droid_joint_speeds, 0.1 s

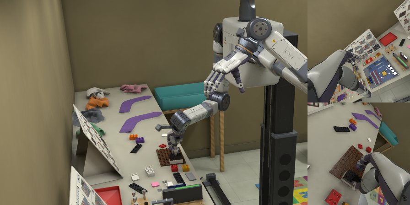R joints 6 -2 -40 89 -30 -115 118, 384 -96 70, 0 0 -100, 6 -100 0, 42, tips 14 18 124, 24 75 125, 6 75 125, -10 40 61, -22 40 55. L joints -45 66 90 131 92 -98 18, 310 451 537, 0 0 -100, -100 0 0, 96, tips 15 12 123, 21 -106 124, 4 -106 125, -13 -107 122, -28 -104 102. Torso joints 855. Base. Camera 715 1605 948, -14 -93 -34, -98 17 -7

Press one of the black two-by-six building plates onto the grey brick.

[0.04, 0.31, -0.04, 0.23, 0.14, 0.21, -0.45, 0.56, 0.000, 0.000, 0.000, 0.000, 0.000, 0.000, 0.000, 0.000, 0.000, 0.000, -0.001, 0.014, 0.003, -0.009, 0.010, 0.00, -0.02, 0.01, 0.00, 0.01, -0.01, -0.02, 0.00, 0.000, 0.000, 0.000, 0.000, 0.000, 0.000, 0.000, 0.000, 0.000, 0.000, 0.000, 0.000, 0.000, 0.000, 0.000, 0.000, 0.000, 0.000, 0.00]
